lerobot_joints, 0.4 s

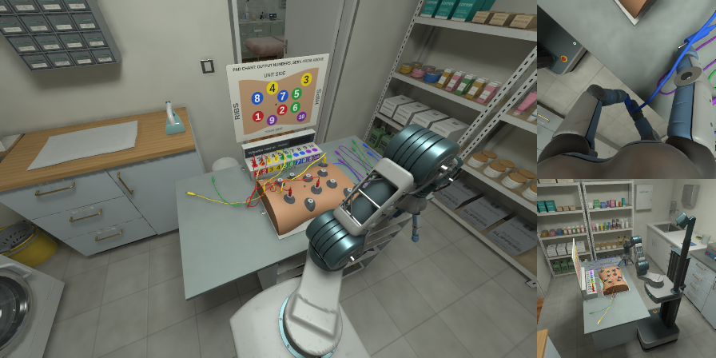R joints 45 39 27 104 -6 48 10, 240 -508 903, 7 0 -100, -1 -100 0, 5, tips 0 -12 156, 105 0 152, 0 12 157, -106 0 152. Torso joints 596. Base. Camera 15 132 1570, 65 -27 -71, -38 -93 0
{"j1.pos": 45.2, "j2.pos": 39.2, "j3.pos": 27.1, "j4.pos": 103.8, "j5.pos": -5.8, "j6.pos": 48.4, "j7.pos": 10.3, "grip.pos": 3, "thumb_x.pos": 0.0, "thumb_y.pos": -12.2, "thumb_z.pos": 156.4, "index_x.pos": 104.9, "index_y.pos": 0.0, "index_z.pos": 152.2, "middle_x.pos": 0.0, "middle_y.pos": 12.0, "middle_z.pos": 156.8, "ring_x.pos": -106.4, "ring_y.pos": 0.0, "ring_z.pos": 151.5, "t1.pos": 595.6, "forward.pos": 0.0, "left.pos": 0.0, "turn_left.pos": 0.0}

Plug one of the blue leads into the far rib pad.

{"j1.pos": 36.3, "j2.pos": 40.0, "j3.pos": 13.8, "j4.pos": 106.3, "j5.pos": 0.8, "j6.pos": 59.7, "j7.pos": 27.9, "grip.pos": 0, "thumb_x.pos": 0.0, "thumb_y.pos": 4.6, "thumb_z.pos": 145.6, "index_x.pos": 97.2, "index_y.pos": 0.0, "index_z.pos": 155.4, "middle_x.pos": 0.0, "middle_y.pos": -14.9, "middle_z.pos": 138.8, "ring_x.pos": -101.4, "ring_y.pos": 0.0, "ring_z.pos": 154.5, "t1.pos": 595.6, "forward.pos": -0.2, "left.pos": 0.0, "turn_left.pos": 0.0}
